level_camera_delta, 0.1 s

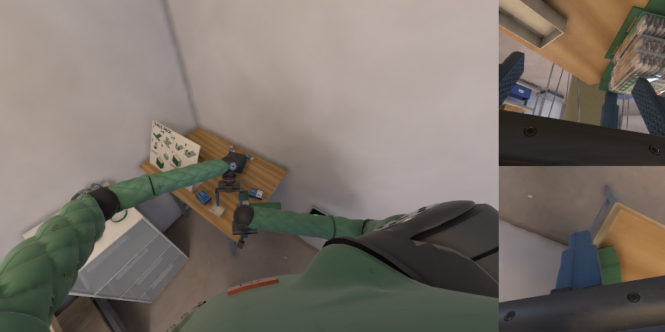R -18 826 284, 0 100 -1, -100 0 -5, 0. L -102 779 430, -1 82 -57, 100 2 2, 110. Base. Camera 1699, 0 75 66, 100 0 0

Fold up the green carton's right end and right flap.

R499486505504500500501 L500502498500500502500 B500500500
